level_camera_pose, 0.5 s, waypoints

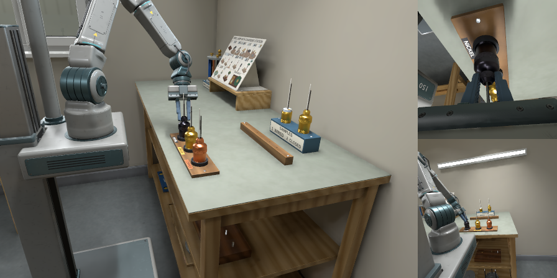R -87 332 995, 9 87 -49, 98 0 18, 24. Base. Camera 432, 1 39 92, 100 -2 0
R478583499509587451598500518024 B500500500

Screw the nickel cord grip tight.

R479585498457587475551501414014
